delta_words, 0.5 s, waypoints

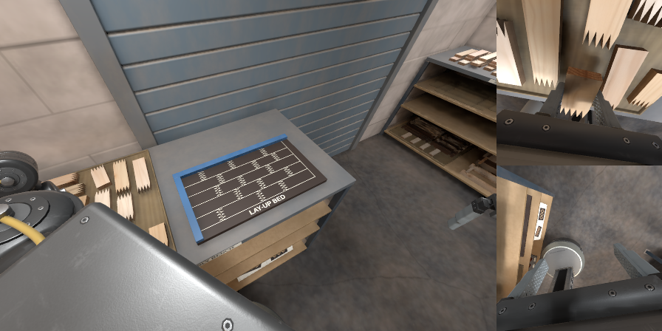R 509 409 162, 0 100 0, 88 0 -48, 110. L -421 566 171, 11 97 -22, 89 0 46, 47. Base. Head 29 49. Camera 640, 0 75 66, 100 0 0

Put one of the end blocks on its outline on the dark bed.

R right 0 L right 75 down 1 away 101 ccw 31 close 14
